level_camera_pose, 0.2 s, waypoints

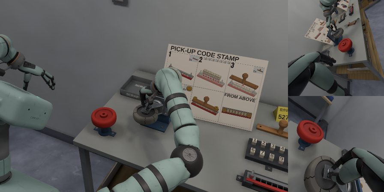R 30 697 859, 1 100 0, -60 1 80, 2, tips 14 30 104, 14 51 105, 6 38 53. L -373 626 864, 0 100 -1, -96 0 -27, 81, tips 13 10 103, 18 -89 104, 3 -90 105. Base. Camera 1682, 2 60 80, 100 -3 0
R508674465501600500440501580002t500500500i500500500m500500500 L407657466500600499404500473081t500500500i500500500m500500500 B500500500

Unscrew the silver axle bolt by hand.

R507674465500600499411500545000t500507498i501490497
